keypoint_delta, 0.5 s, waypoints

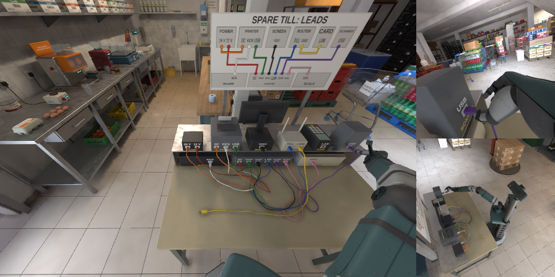R 826 550 509, 12 55 83, 99 -6 -10, 18, tips 15 24 124, 15 70 125, 6 43 74. Base. Head 32 42. Camera 766, 0 67 74, 100 0 0

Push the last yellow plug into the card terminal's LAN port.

R498497479508502500499502499t500506499i501496499m500500500 B500500500
